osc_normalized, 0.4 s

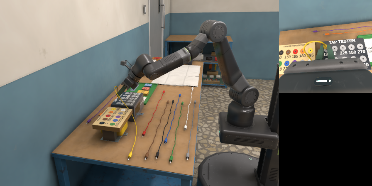R 716 255 155, 64 2 -77, 0 -100 -3, 11. Base. Camera 288 1344 628, 26 -89 -38, -96 -27 -3

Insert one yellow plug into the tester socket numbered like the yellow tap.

[0.004, 0.004, -0.067, 0.000, 0.000, 0.000, 0.99, 0.000, 0.000, 0.000]
